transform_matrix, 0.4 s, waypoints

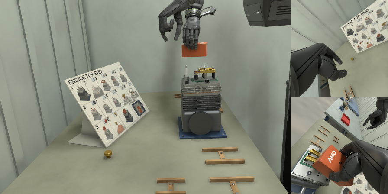R 356 33 1081, 0 0 -100, 21 98 0, 49, tips 12 8 104, 18 69 105, 3 70 105, -10 69 102, -23 70 92. L 453 271 1136, 0 0 -100, -100 0 0, 9, tips 13 -24 104, 13 -55 105, 5 -37 62, -8 -34 56, -18 -33 50. Base. Camera 451 1102 1184, 11 -96 -27, -99 -9 -8
right matrix: -0.978 0.209 -0.004 0.356 0.209 0.978 -0.003 0.033 0.003 -0.004 -1.000 1.081; gripper: 0.049; thumb: 0.012 0.008 0.104; index: 0.018 0.069 0.105; middle: 0.003 0.070 0.105; ring: -0.010 0.069 0.102; little: -0.023 0.070 0.092
left matrix: -0.003 -1.000 0.004 0.453 -1.000 0.003 -0.001 0.271 0.001 -0.004 -1.000 1.136; gripper: 0.009; thumb: 0.013 -0.024 0.104; index: 0.013 -0.055 0.105; middle: 0.005 -0.037 0.062; ring: -0.008 -0.034 0.056; little: -0.018 -0.033 0.050
base: 0.000 0.000 0.000

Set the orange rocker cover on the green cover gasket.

right matrix: -1.000 0.001 -0.008 0.344 0.001 1.000 0.006 0.067 0.008 0.006 -1.000 1.063; gripper: 0.034; thumb: 0.012 0.032 0.100; index: 0.018 0.056 0.104; middle: 0.003 0.062 0.104; ring: -0.011 0.065 0.101
left matrix: -0.003 -1.000 0.004 0.453 -1.000 0.003 -0.002 0.270 0.002 -0.005 -1.000 1.136; thumb: 0.013 -0.025 0.104; index: 0.013 -0.054 0.105
base: 0.000 0.001 -0.001
